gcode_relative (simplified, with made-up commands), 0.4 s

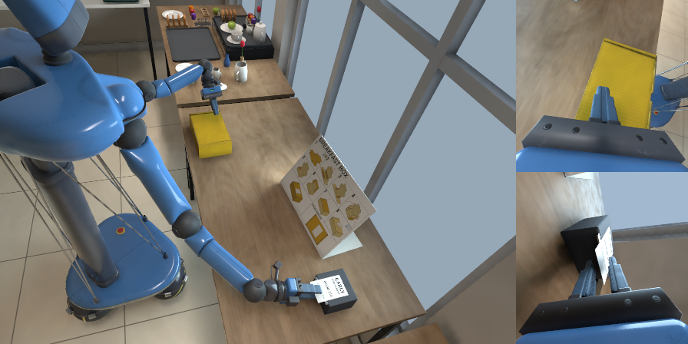R 245 -924 857, 72 -65 -26, 22 -14 96, 26. L 645 -42 913, -26 -62 -74, -92 40 0, 0. Base. Camera -327 -1016 1971, 56 39 -73, 65 -76 9

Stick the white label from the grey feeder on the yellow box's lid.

T1 G91 G1 X-0.2 Y0.4 Z0.1 A0.0 B0.0 C0.0 S0.4
T2 G91 G1 X0.0 Y0.0 Z0.0 A0.0 B0.0 C0.0 S0.3
